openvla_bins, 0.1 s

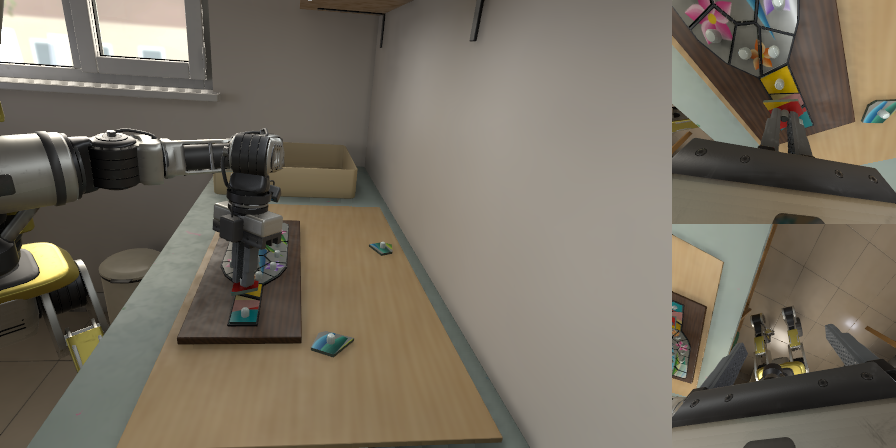R -464 -55 302, -7 92 39, -71 24 -67, 110. L -158 90 666, -13 95 30, 84 27 -48, 11. Base. Camera 431, 7 -92 -39

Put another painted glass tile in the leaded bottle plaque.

128 128 128 128 128 128 255 128 130 128 128 128 128 0 128 128 128
